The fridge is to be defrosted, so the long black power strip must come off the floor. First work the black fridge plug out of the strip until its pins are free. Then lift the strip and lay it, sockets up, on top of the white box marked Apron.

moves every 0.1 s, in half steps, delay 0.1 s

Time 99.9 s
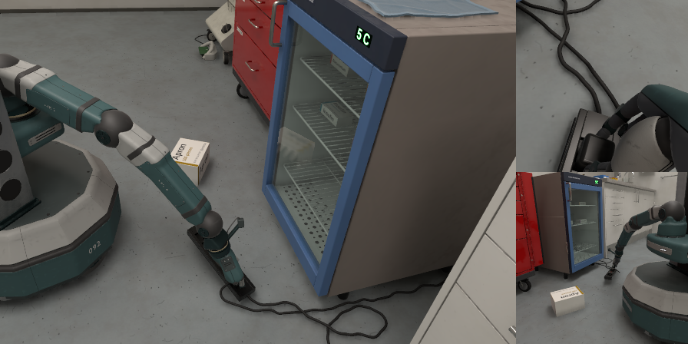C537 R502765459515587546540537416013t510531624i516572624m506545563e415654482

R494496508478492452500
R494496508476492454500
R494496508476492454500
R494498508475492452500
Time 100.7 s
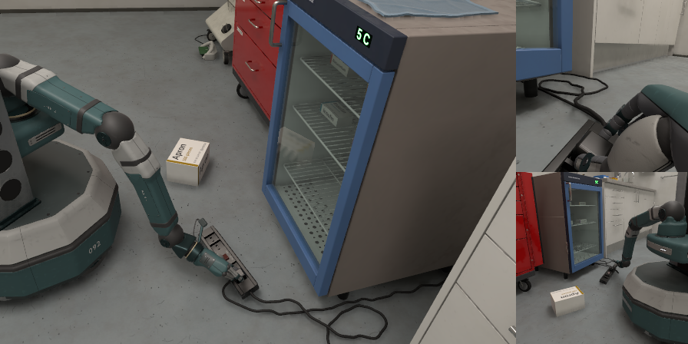C537 R501765461567571520554472421011t524533623i514574625m506545563e414657483

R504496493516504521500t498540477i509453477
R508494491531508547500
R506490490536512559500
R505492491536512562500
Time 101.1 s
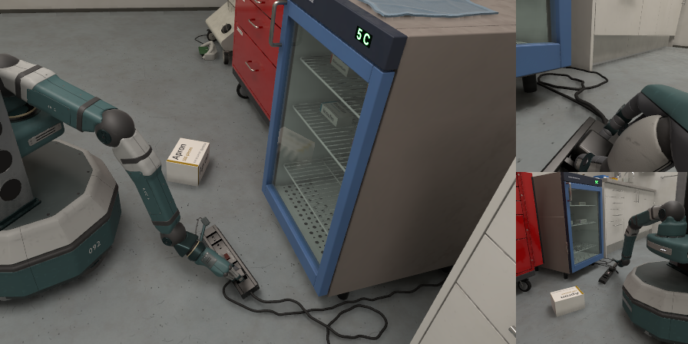C537 R501765461561575524555481419011t523533623i514574625m506545563e416652482

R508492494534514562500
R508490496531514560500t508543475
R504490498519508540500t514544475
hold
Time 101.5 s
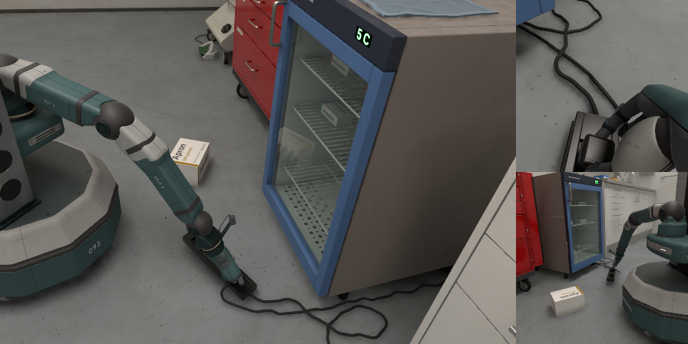C537 R502764460523587544542532415012t508532623i517572624m506545563e416649482

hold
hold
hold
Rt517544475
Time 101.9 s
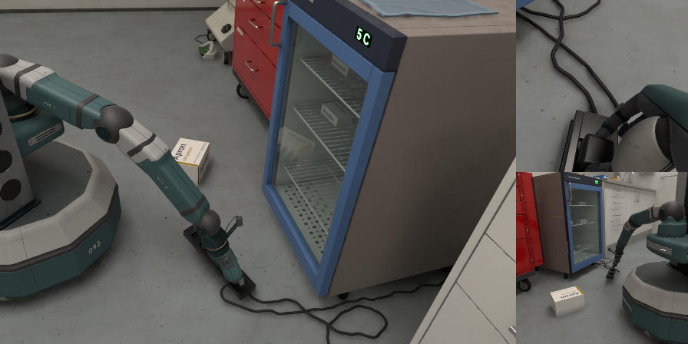C537 R502764459518587546540536416012t509532623i517573624m506545563e415650482

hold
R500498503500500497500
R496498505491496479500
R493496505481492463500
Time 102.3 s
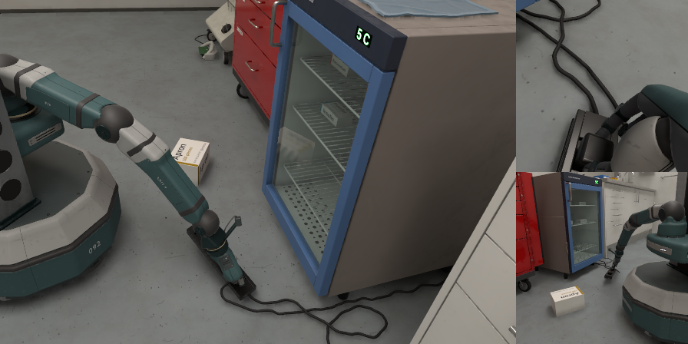C537 R502764459521587544542533415013t512531624i517573624m506545563e416650482

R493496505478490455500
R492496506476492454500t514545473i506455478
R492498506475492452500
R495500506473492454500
